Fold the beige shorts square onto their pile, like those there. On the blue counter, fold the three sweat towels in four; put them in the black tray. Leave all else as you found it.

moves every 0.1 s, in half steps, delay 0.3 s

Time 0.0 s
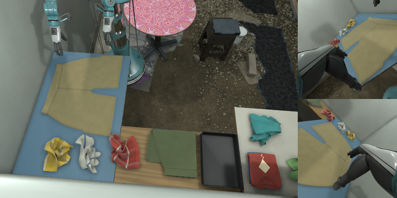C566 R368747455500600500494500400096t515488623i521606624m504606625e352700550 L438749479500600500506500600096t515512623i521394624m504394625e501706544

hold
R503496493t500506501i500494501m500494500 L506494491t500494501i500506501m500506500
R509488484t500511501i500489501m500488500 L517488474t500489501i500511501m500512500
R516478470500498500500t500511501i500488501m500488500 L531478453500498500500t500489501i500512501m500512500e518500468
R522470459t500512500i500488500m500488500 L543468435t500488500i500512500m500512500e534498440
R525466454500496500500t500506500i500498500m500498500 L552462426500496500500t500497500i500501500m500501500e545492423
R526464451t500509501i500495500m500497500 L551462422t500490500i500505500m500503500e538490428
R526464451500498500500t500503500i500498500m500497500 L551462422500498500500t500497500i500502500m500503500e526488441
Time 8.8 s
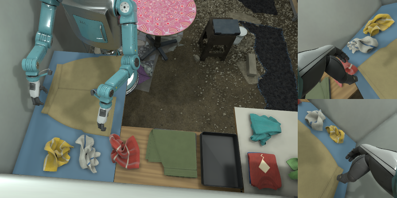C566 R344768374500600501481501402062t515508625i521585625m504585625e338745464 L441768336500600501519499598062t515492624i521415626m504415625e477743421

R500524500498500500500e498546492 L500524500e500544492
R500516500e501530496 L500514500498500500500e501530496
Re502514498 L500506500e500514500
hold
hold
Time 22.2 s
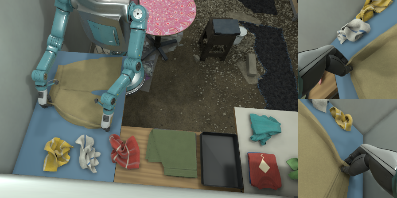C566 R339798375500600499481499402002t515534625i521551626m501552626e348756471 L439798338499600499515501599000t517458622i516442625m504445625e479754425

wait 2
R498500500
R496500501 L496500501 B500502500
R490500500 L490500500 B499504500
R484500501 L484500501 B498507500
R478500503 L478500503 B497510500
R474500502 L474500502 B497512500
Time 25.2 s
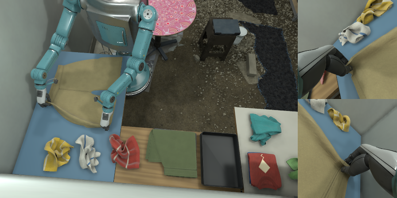C566 R338794377499600494479494402002t515535625i521551626m501552626e355755474 L439792341499600493515507599000t517458622i516442625m504445625e487754426

R501474512490502502500 L503454526490498502500e538504496
R501474512490502502500 L504456528490498502500e536500494
R501478514490500502500 L504456530492500502500e533498493
R501478512490500502500 L502458530492500502500e526500497
R501480512492502502500 L502458530492498500500
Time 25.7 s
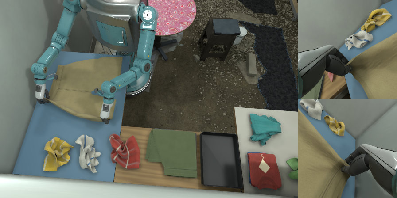C566 R338788379497599485478485404002t515535625i521551626m501552626e354759480 L440780346498599484514516598000t517458622i516442625m504445625e497757426

R501480512492502502500 L503458532492498500500
R501480512492500502500 L503460532494498501500
R500484510494500501500 L503466526494500501500
R499490506496500501500 L502476520496500501500
R501494504 L500488510
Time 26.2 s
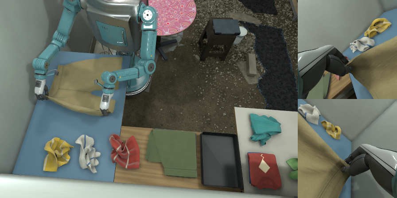C566 R338782382495597477477477405001t515535625i521551626m501552626e353762485 L441769355497597477513524596000t517458622i516442625m504445625e502758426

R500498502
hold
hold
hold
hold
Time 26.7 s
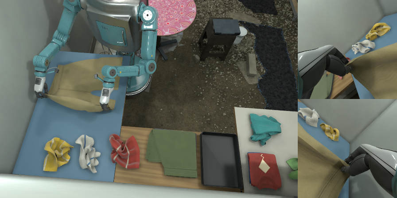C566 R339780383494597475477474406001t515535625i521551626m501552626e352762486 L441765358496597474513526596000t517458622i516442625m504445625e502758427

hold
hold
hold
hold
hold
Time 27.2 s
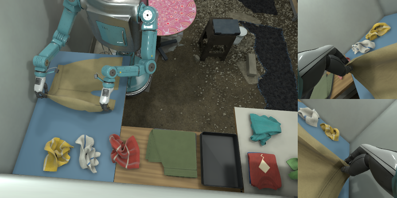C566 R339780383494597475477474406001t515535625i521551626m501552626e352762486 L441765358496597475513526596000t517458622i516442625m504445625e502758427

hold
hold
hold
hold
B497499500
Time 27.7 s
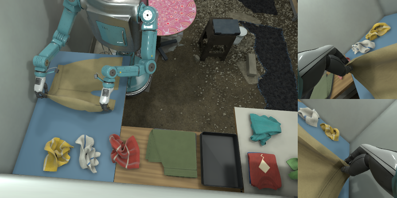C566 R339780383494597475477474406001t515535625i521551626m501552626e352762486 L441765358496597475513526596000t517458622i516442625m504445625e502758427

B487497500
B476494500
B471493500
B477494500
hold
hold
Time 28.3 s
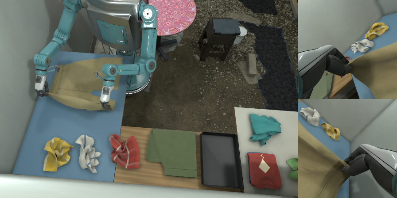C566 R339780390494597475477474406001t515535625i521551626m501552626e353762495 L442765365496597475513526596000t517458622i516442625m504445625e503758435

L501504496 B501501500
B498500500
B496499500
B496499500
B495499500
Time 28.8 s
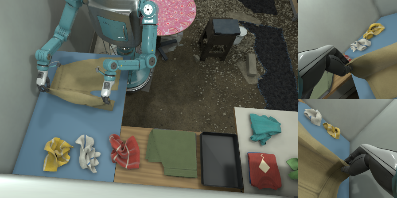C566 R340780394494597475477475406001t515535625i521551626m501552626e353762498 L442765369496597475513526596000t517458622i516442625m504445625e504758439

B494498500
B493498500
B493498500
B492498500
B492498500
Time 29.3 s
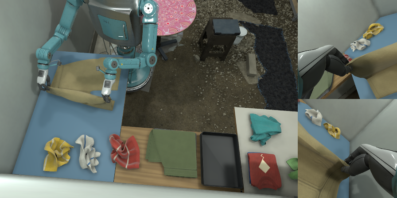C566 R340780398494597475478474406001t515535625i521551626m501552626e354762501 L442765372496597475513526596000t517458622i516442625m504445625e504758442

B491498500
B491498500
B490498500
B490498500
B490497500
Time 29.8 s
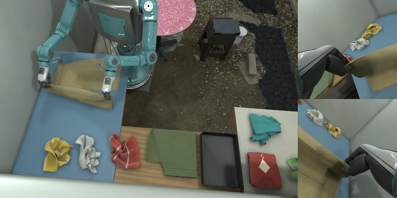C566 R340780402494597475477474406001t515535625i521551626m501552626e354762506 L443765377496597475513526596000t517458622i516442625m504445625e504758446

B490497500
B490498500
B490498500
B490497500
B490497500
